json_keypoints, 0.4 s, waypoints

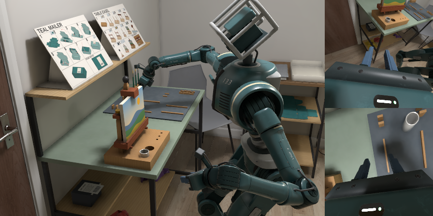R 483 -555 133, 46 -12 -88, -33 -94 -4, 54. L 312 357 167, 44 -76 -48, -87 -50 -1, 32. Base. Camera 441 1317 835, -5 -92 -39, -100 6 -3
{"right": {"points": [428.1, -540.9, 238.9, 494.9, -520.4, 134.5, 470.6, -590.5, 131.7]}, "left": {"points": [259.0, 447.6, 225.2, 289.3, 343.9, 167.0, 334.1, 369.6, 167.3]}, "base": [0.0, 0.0, 0.000]}

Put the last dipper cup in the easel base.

{"right": {"points": [450.6, -676.2, 167.3, 544.0, -673.0, 83.4, 517.0, -742.2, 83.5]}, "left": {"points": [259.0, 447.5, 225.0, 289.2, 343.7, 166.7, 334.1, 369.5, 167.1]}, "base": [-0.2, -0.1, 0.000]}
